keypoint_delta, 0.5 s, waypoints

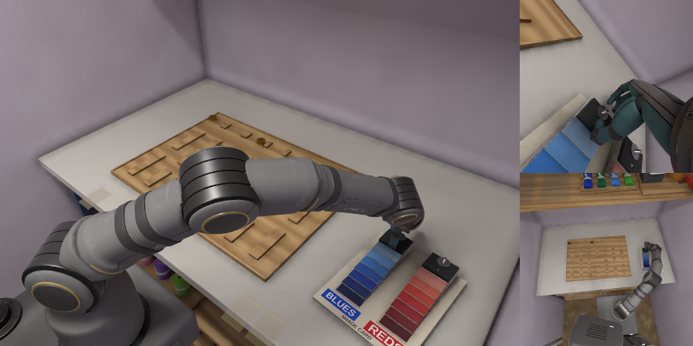R 269 609 547, 3 100 0, 65 -2 76, 21, tips 14 15 91, 14 62 91, 5 37 62. Base. Camera 651, -2 62 79, 100 4 0

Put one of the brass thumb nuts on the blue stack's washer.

R500459500503499503497499496t500502500i500500500m500500500 B500500500
